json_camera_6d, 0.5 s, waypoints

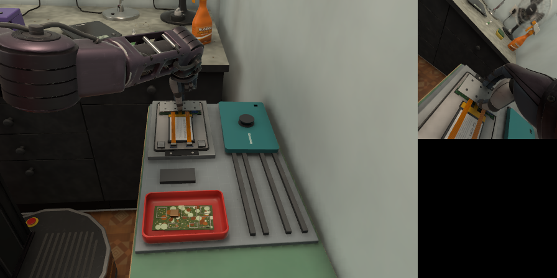R -74 -92 754, -2 78 63, -9 -63 77, 30, tips 11 16 104, 19 58 105, 5 60 105, -8 36 48, -18 35 43. Base. Camera 1317, 5 -79 -61
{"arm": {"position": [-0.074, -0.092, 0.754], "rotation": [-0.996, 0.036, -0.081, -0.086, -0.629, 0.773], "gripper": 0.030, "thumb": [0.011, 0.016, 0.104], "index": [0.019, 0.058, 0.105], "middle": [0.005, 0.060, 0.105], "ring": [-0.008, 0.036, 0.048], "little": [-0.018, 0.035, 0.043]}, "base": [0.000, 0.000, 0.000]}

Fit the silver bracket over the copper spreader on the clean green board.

{"arm": {"position": [-0.074, -0.087, 0.756], "rotation": [-0.995, 0.031, -0.091, -0.090, -0.624, 0.776], "gripper": 0.016, "thumb": [0.014, 0.033, 0.101], "index": [0.019, 0.053, 0.104], "middle": [0.005, 0.053, 0.103], "ring": [-0.008, 0.036, 0.048], "little": [-0.018, 0.035, 0.043]}, "base": [0.000, 0.000, 0.000]}
